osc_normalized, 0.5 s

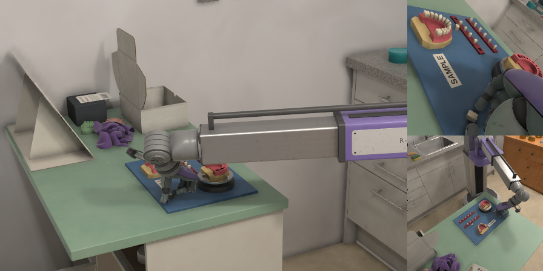R 771 -251 5, 11 -9 -99, -66 -76 0, 7, tips 18 29 104, 18 66 105, 7 36 86, -8 32 78, -18 32 70. Base. Camera 889 1336 812, -12 -92 -37, -99 14 -2

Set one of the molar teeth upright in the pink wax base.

[-0.001, 0.000, -0.006, 0.000, 0.000, 0.000, 0.99, 0.000, 0.026, 0.000, 0.007, -0.031, -0.007, 0.000, 0.000, 0.000, 0.000, 0.000, 0.000, 0.000, 0.000, 0.000, 0.000, 0.000, 0.000]
